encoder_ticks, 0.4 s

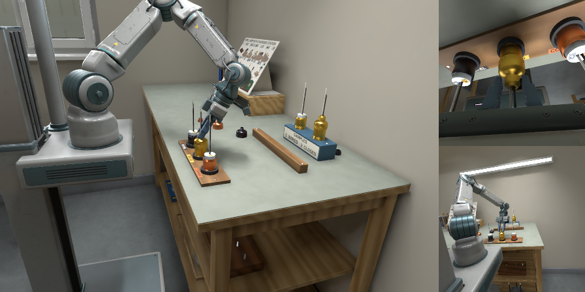R joints -34 44 -58 116 31 75 -33, 394 -54 99, -50 10 -86, -18 -98 -1, 31. Torso joints 551. Base. Camera 215 -931 432, 25 89 -39, 97 -26 2
1660,2552,1390,3363,2396,2898,1676,31,551,0,0,2048

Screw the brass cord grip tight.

1522,2493,1415,3426,2188,2702,1407,31,551,0,0,2048
